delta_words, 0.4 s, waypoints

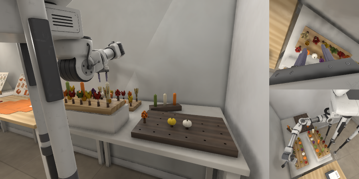R -285 182 1171, 1 100 0, 94 -1 35, 48. Base. Camera 382, -1 23 97, 100 5 0

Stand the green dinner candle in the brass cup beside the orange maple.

R right 133 up 9 near 82 cw 4 B500500500
